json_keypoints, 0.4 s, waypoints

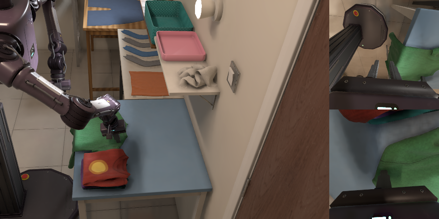R 467 -46 17, 25 13 -96, -97 4 -24, 0. L 188 166 77, 6 -42 -91, 100 2 5, 30. Base. Camera 410 -1249 1203, 17 76 -63, 99 -14 9
{"right": {"points": [437.5, -61.5, 131.9, 476.7, -46.1, 19.1, 457.3, -45.4, 14.3]}, "left": {"points": [181.8, 216.6, 185.8, 213.4, 166.9, 78.3, 163.5, 166.0, 75.7]}, "base": [0.0, 0.0, 0.000]}

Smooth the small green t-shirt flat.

{"right": {"points": [436.6, -62.1, 129.2, 475.5, -46.6, 16.3, 456.1, -45.9, 11.4]}, "left": {"points": [215.4, 206.8, 202.2, 243.9, 167.3, 90.9, 205.6, 166.5, 88.0]}, "base": [-0.2, 0.0, 0.000]}
